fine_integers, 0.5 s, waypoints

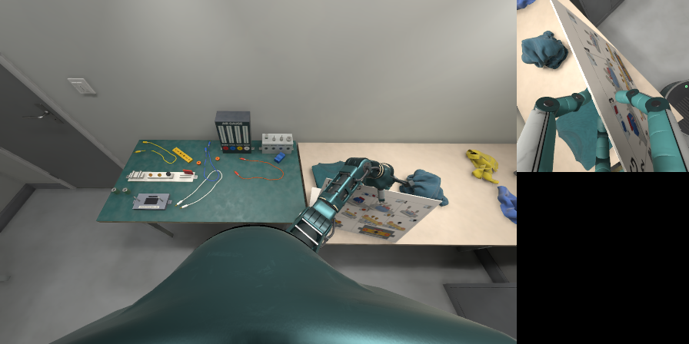R 394 -536 1071, -15 -48 -86, -26 86 -43, 42, tips 0 -29 152, 27 15 152, -25 14 153. Base. Camera 100 -5 1717, 55 -4 -83, -7 -100 0
39393,-53554,107058,3172,-28256,6982,4243,0,-2924,15211,2664,1538,15199,-2473,1428,15252,0,0,0

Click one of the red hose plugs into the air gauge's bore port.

41368,-54235,111378,3156,-28289,7003,4182,0,-2855,15210,2499,1416,15203,-2429,1415,15225,-1,0,3
